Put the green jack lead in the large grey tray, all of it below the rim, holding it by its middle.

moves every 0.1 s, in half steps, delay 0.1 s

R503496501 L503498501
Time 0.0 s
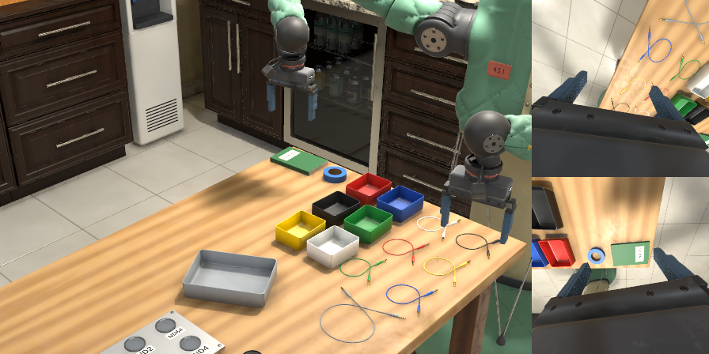C529 R514701695500600500416500554110e512614818 L600705557500600500416500554110e726666568

hold
R502496504
R501496506
R497496508 L503496501
R495496512498502501500
R491496513
R490496516500504500500
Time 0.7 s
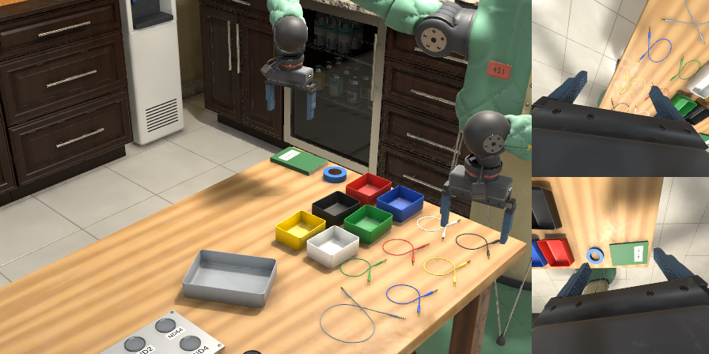C529 R513701696500600500416500554110e512616820 L600705557500600500416500554110e726666568

R490496516500504500500
R489496519
R487498520498502501500
R486498521497504499500
R485500523499504498500
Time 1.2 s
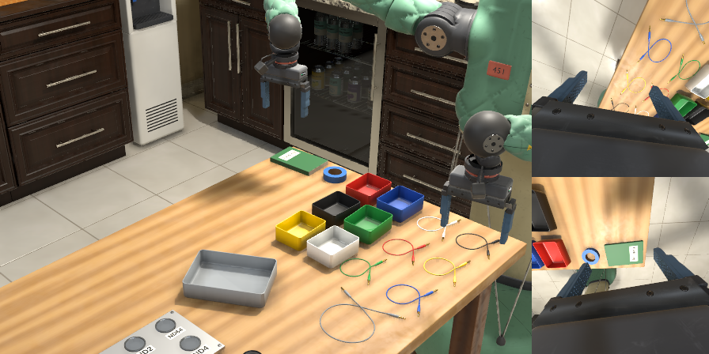C529 R509701700500600499417501556110e512622826 L600705557500600500416500554110e726666568

R485502523499504498500e496528511
R487504522e495534512
R488504521499504498500e494538510
R488506521e494538510
R490508521499502498500e495542512
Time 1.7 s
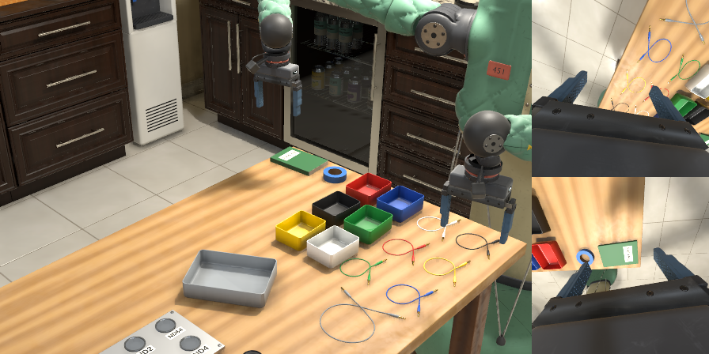C529 R505702705502600497419503559110e512632832 L600705557500600500416500554110e726666568

R492510520497502499500e496542509
R495510516499500498500e492548506
R496510511499500498500e488558504
R497516508498500496500e487572500
R497516504498498496500e484584495
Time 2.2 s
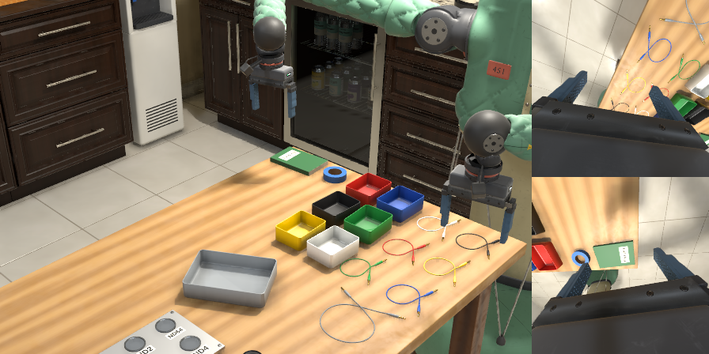C529 R502706708504600495420506560110e512643837 L600705557500600500416500554110e726666568

R502516499498496496500e481598489
R504516494498496496500e479606484
R507514487499496498500
R509514482499494498500
R510514479499492498500e477600462
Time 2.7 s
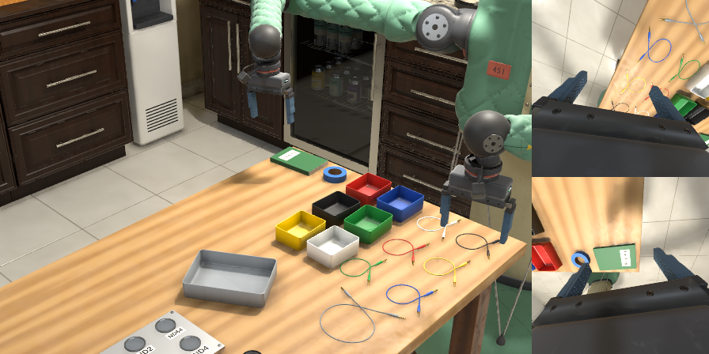C529 R501711707508600494419510558110e510659836 L600705557500600500416500554110e726666568

R510512475499492498500e478594455
R514508471499492498500e479588453
R515506468499492498500e479578444
R516506465500492500500e480570445
R517502462501490502500e480566441
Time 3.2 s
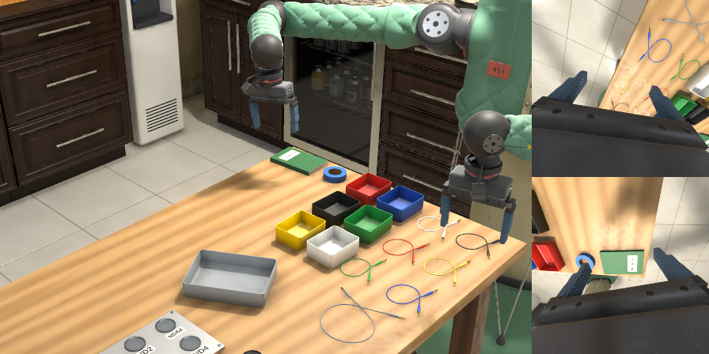C529 R504715700510599494415512551110e505676828 L600705557500600500416500554110e726666568

R518500460501490502500e480556436
R520498459501490502500e480548434
R520494459501490502500e481540436
R521492461499488503500e484538432
R522490460500488504500e485536434
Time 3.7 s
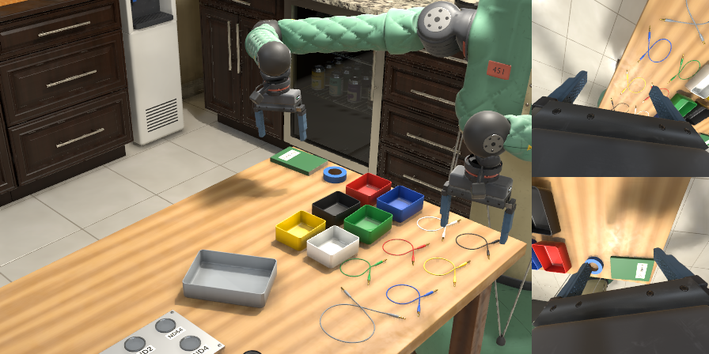C529 R508715689510599496411511544110e501687814 L600705557500600500416500554110e726666568

R522490460502490504500e485530434
R519488462502490504500e486522436
R522486462500490504500e488520439
R521486465500490504500e489516443
R520484468500492504500e490512445
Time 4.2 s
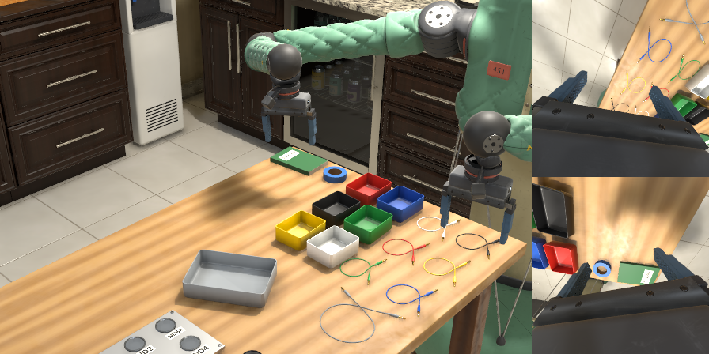C529 R514713677506600498406507534110e497693798 L600705557500600500416500554110e726666568

R518484469502492504500e490510445
R516486474503492505500e492508448
R516486474500494504500e494506452
R514486479500494504500e495504458
R512488483502494504500e495504462
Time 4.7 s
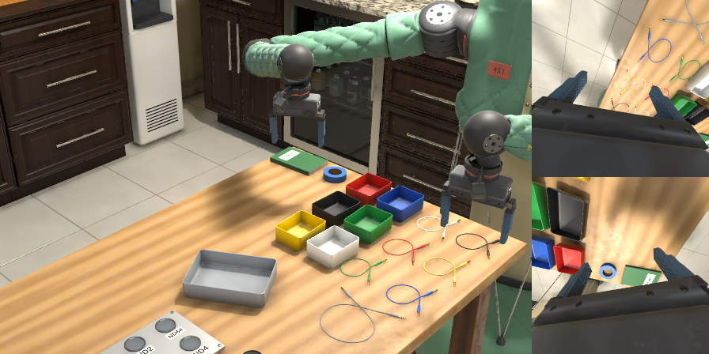C529 R518710669503600499404503527110e495693787 L600705557500600500416500554110e726666568

R513488485502496504500
R510488488499498503500
R509492491499498503500
R506492495
hold
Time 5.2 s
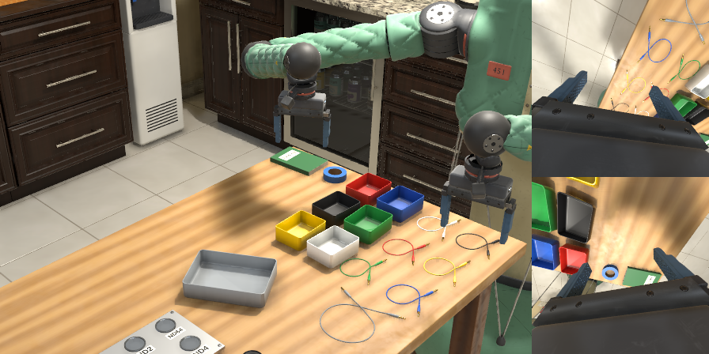C529 R520708666500600500403500524110e495693783 L600705557500600500416500554110e726666568

hold
R503498501
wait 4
R505494502
R505492502
hold
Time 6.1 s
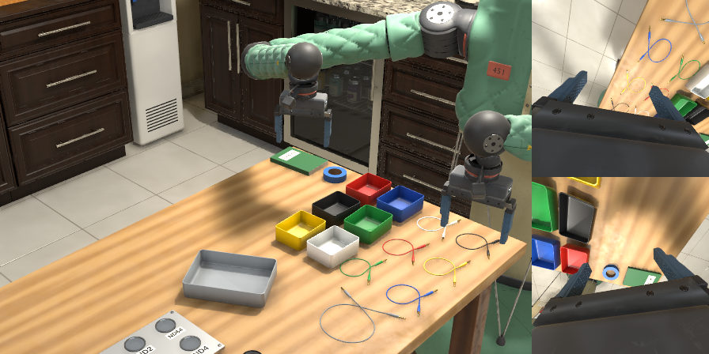C529 R520707666500600500403500524110e495693782 L600705557500600500416500554110e726666568

hold
hold
R507500483500492500489e496492475
R512502465500484500478e494480456
R517504440500480500500e490470440
R522508422500480500484e490464422
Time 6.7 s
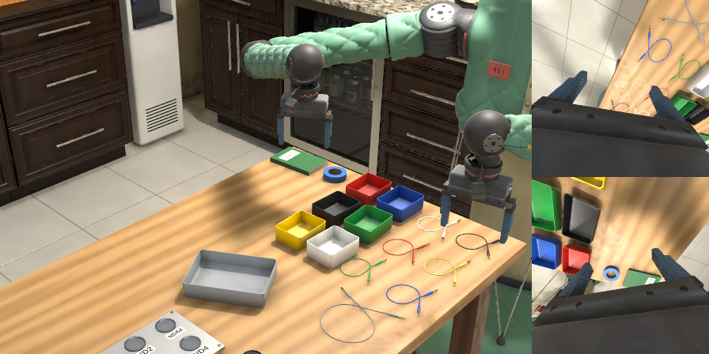C529 R521708661500600500401500517088e493688776 L600705557500600500416500554110e726666568

R523510408500480500500e496482402
R523510403498480501490e504508391
R526512400498480501500e509516388
R526510400498480501489e509492393
R527510402498482501500e513486395
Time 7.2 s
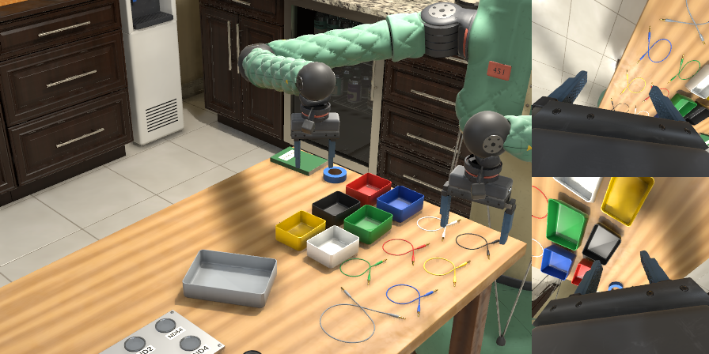C529 R526712638500600500400500500067e494687756 L600705557500600500416500554110e726666568

R527510402498482501489e519500394
R527510402500480500500e524508392
R524512401500480500489
R526512400498482501500
R525512403498482501490
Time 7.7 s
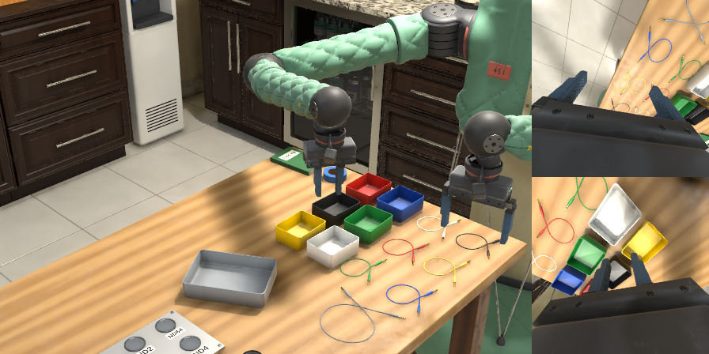C529 R533716609501600501402501481034e500685725 L600705557500600500416500554110e726666568

R527516402498480501500
R524526405498480501500
R519548426498482501500
R514572448498482501500e532530448
R507584474498488501500e522538473
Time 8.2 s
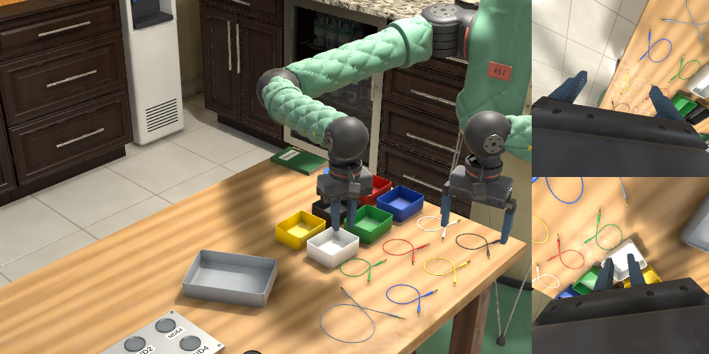C529 R539723587500600501406501465024e508687708 L601705557500600500416500554110e726666568

R501580493e514538488
R501564502
R501540502
R501518502
hold
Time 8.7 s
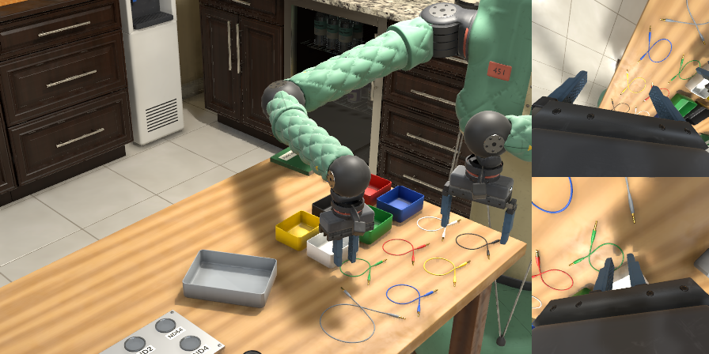C529 R540742583500600501408500460024e510694706 L601705557500600500416500554110e726665568

hold
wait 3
R499498503
hold
R499496503
hold
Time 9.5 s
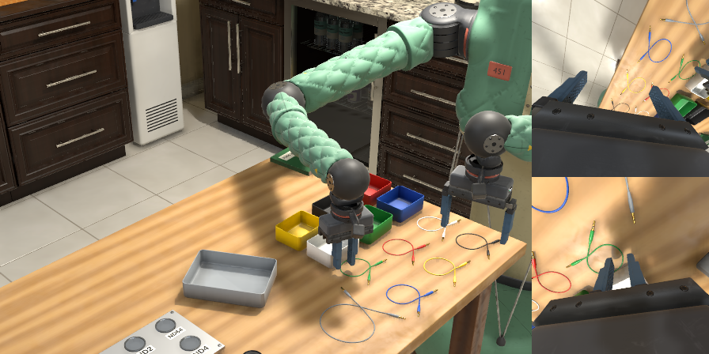C529 R539743583500600500408500461024e510695706 L600705557500600500416500554110e726665568

hold
R501498502
R500502504500498500500
R499504507500494500500
R498506505498494501500
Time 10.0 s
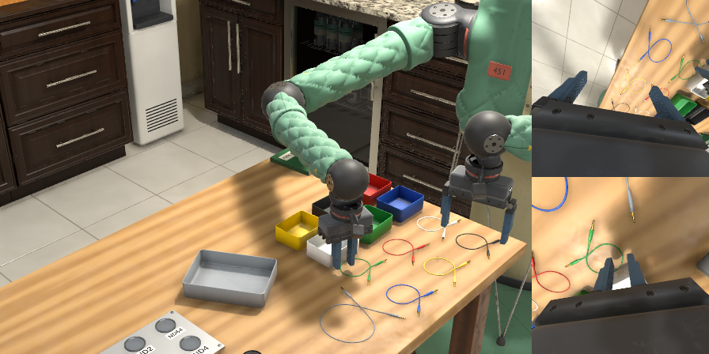C529 R539744584500600500409500459024e510695707 L601705557500600500416500554110e726665568

R498508505498494501500
R498508505
R500508504
R501508502
R501510502
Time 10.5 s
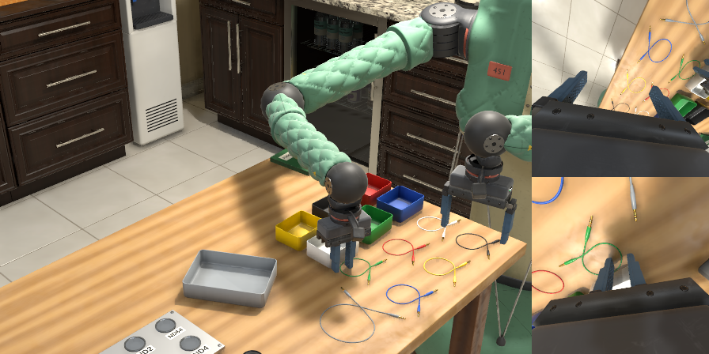C529 R539746584500600500410500456024e510696708 L601705557500600500416500554110e726665568

R501510502
R501510502
R501496502
hold
hold
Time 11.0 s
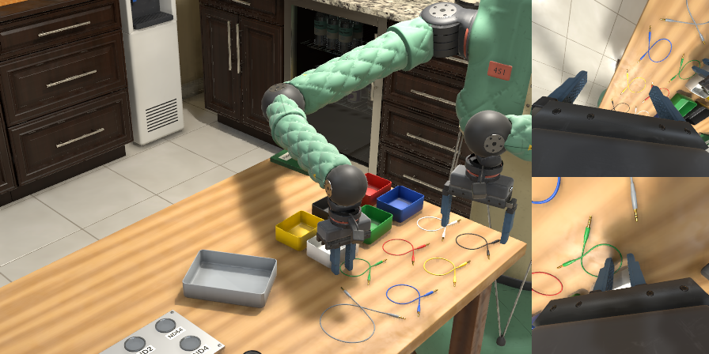C529 R539747584500600500410500456024e510697708 L601705557500600500416500554110e726666568

hold
hold
hold
R501498502500500500476
hold
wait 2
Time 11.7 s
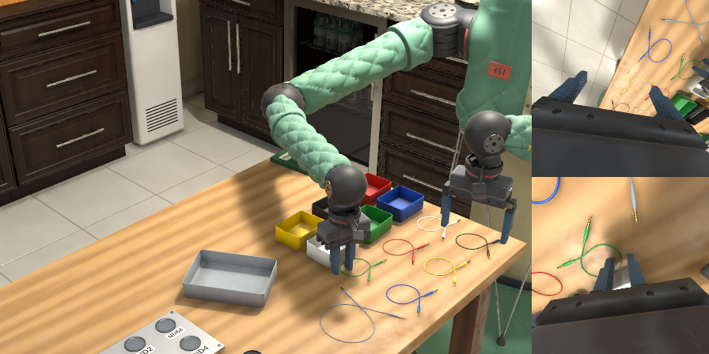C529 R539747584500600500410500456021e510697708 L601705557500600500416500554110e726665568

hold
hold
R503492501
R503478501
R501458502
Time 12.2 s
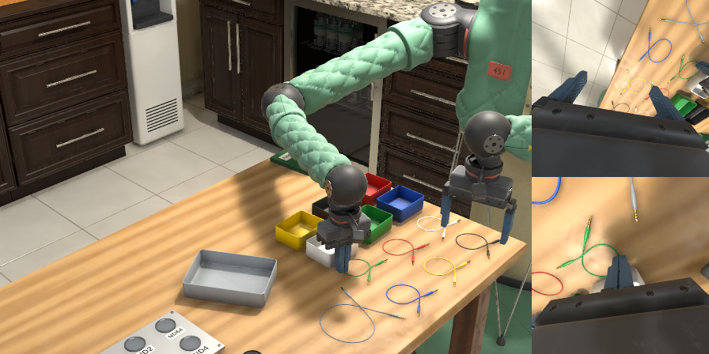C529 R539747584500600500410500456001e510697708 L600705557500600500416500554110e726665568

R502436504
R504414504
R506400504
R509390504500502500500e503456479
R508384503498512501500e502452481
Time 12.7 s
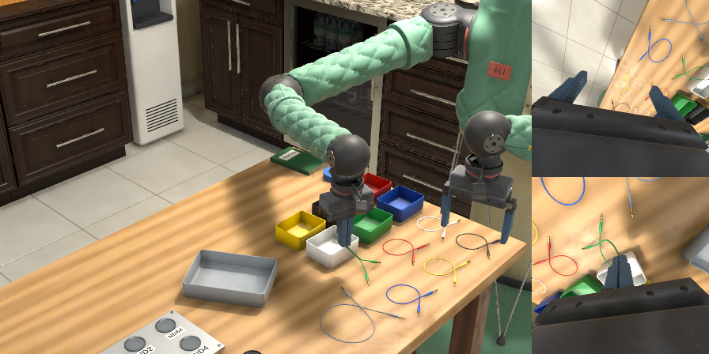C529 R540724585500600500410500457001e509687706 L601705557500600500416500554110e726665568

R506384504496522500500e503456483
R504390504494526501500e502456486
R496390500493528504500e499432489
R467406492495528503500e500426491
R436424483494528501500
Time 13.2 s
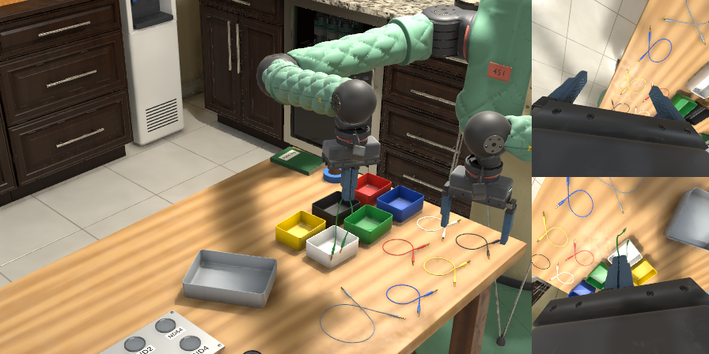C529 R538696584497600495402496479001e507670706 L601705557500600500416500554110e726666568

R412460477494526501500
R396488471492526502500
R393504468493526504500
R394506470493528504500
R396504471493528504500e514496471
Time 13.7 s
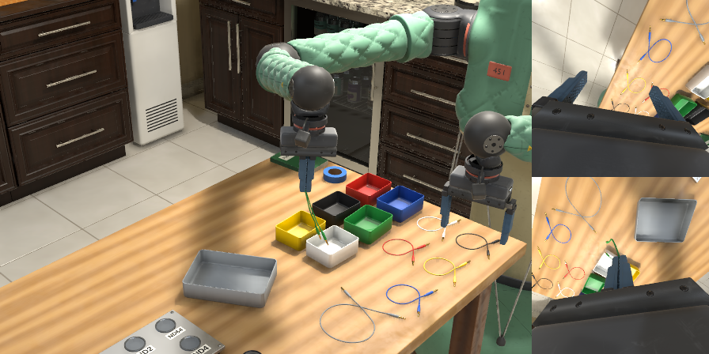C529 R514692577495599490400495501001e507667705 L600705557500600500416500554110e726666568

R397504473493526504500e518494469 L504496503
R407502475493526504500e521498465
R422502478493524504500e522500462
R443502484495516503500
R462502490
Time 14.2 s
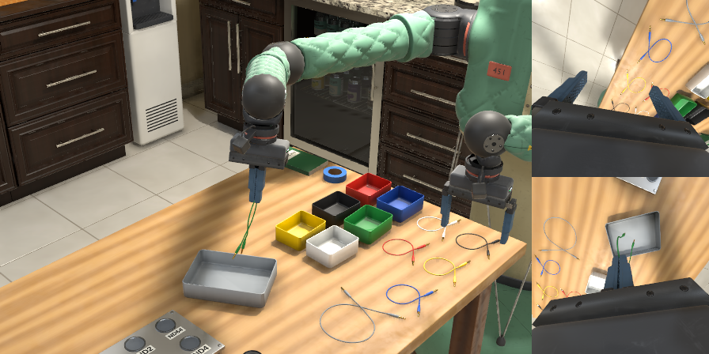C529 R489693570491599487403494525001e509665701 L601705557500600500416500554110e726665568

R482500495
R497496499
hold
hold
hold
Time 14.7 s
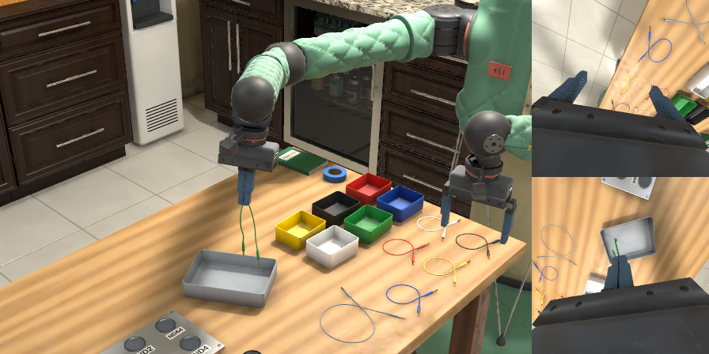C529 R486693569490599486404494526001e510665700 L601705557500600500416500554110e726665568

hold
R504498500
hold
hold
R503496501
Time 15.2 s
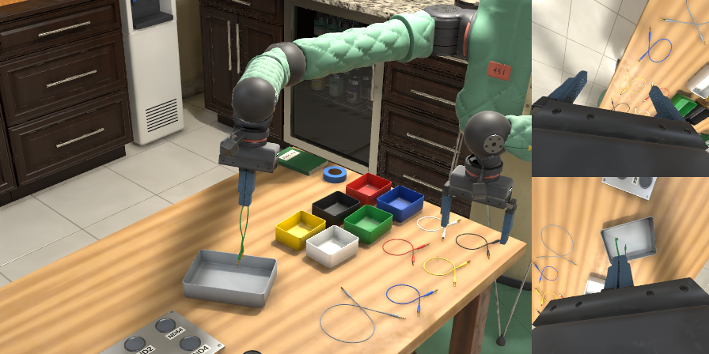C529 R486694568490598486404494526001e510665700 L601705557500600500416500554110e726665568

hold
hold
hold
hold
hold
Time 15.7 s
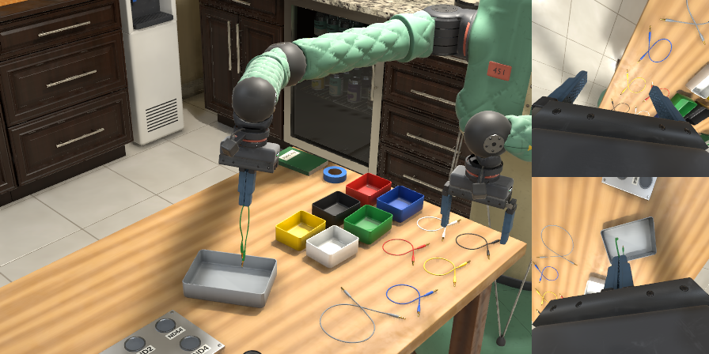C529 R486694568490598486404494526001e511665700 L601705557500600500416500554110e726665568

hold
hold
hold
hold
hold
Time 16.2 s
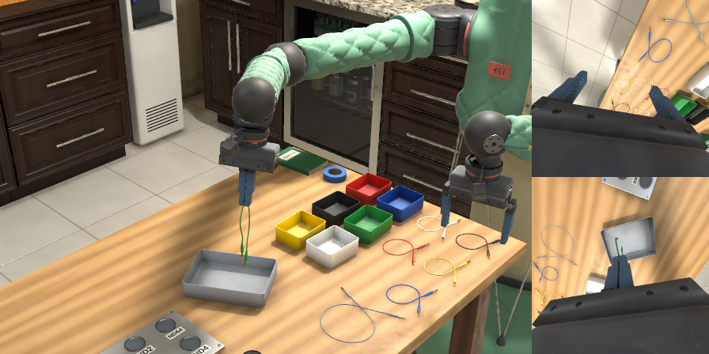C529 R486694568490598486404494526001e511665700 L601705557500600500416500554110e726665568

hold
hold
R504512503
R503530501
R500550500
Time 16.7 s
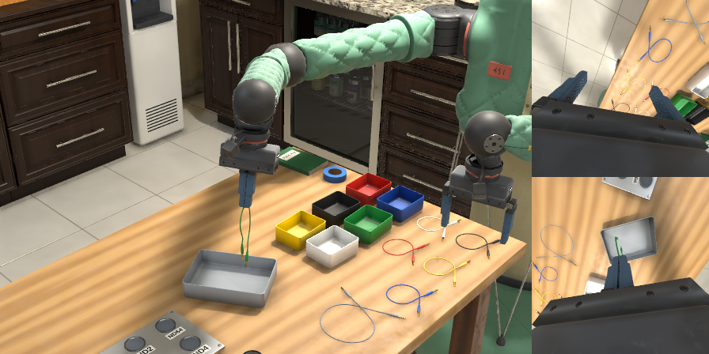C529 R486697568490599486404494526001e510667700 L601705557500600500416500554110e726665568

R498558501
R493566504
R487562504e511532486
R477560507e511528486
R468554512
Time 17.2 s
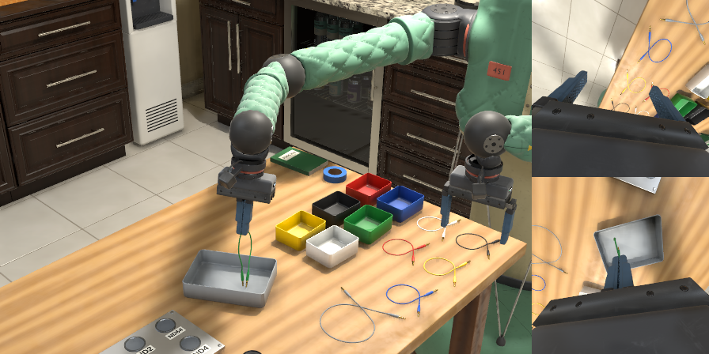C529 R483714568490599486404494526001e510674701 L600705557500600500416500554110e726665568

R460552513
R458548514
R456546515
R458548514
R463554512
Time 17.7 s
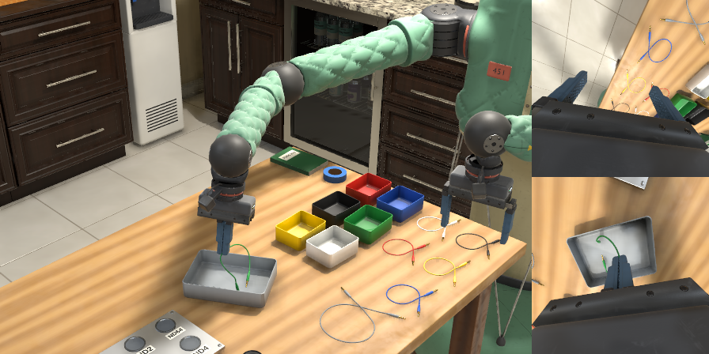C529 R471728572490599486404494526001e509681703 L601705557500600500416500554110e726665568

R471556510
R479552508e519524471
R487546506e519520471
R495534503
R501528502
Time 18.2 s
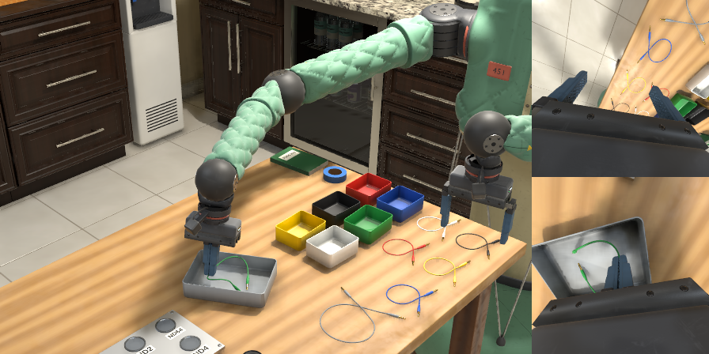C529 R466741573490599486404494526001e510685703 L600705557500600500416500554110e726665568

R504514503
hold
R501496502
hold
hold
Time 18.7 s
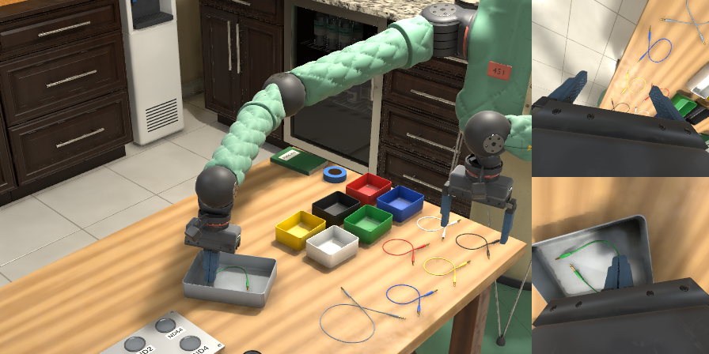C529 R465745573490599486404494526001e510687703 L600705557500600500416500554110e726665568

hold
hold
hold
hold
hold
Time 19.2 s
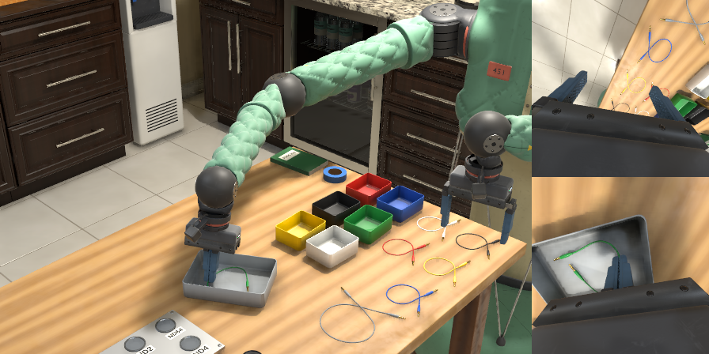C529 R465745573490599486404494526001e511687702 L600705557500600500416500554110e726665568

hold
hold
R503496501501500502521
hold
hold
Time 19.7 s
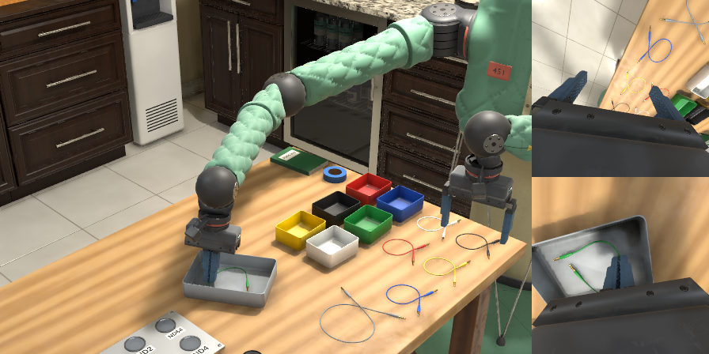C529 R465745573489598486404493526013e511687702 L600705557500600500416500554110e726665568

hold
R502492504
R505474506
R509450509
R511420513
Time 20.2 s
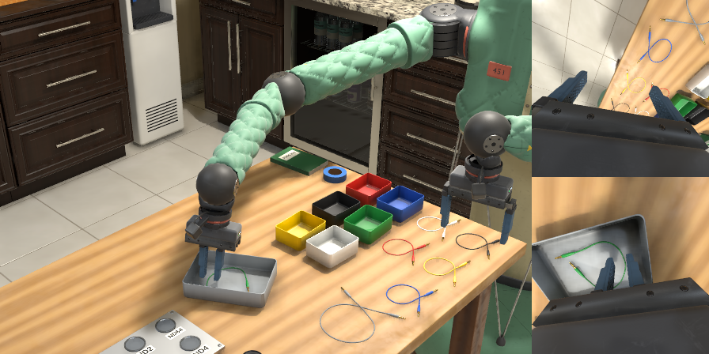C529 R466742573489598486404493526022e510686703 L600705557500600500416500554110e726665568

R512402514e500462491
R516392514
R514396515
R511416513
R511438508
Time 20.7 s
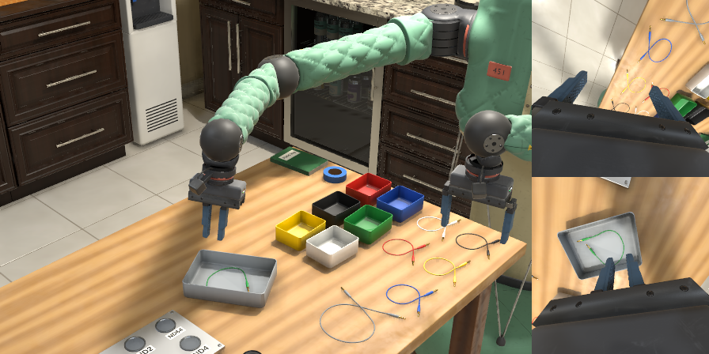C529 R468717577489598486404493526022e506677708 L601705557500600500416500554110e726665568

R507466505
hold
hold
hold
hold
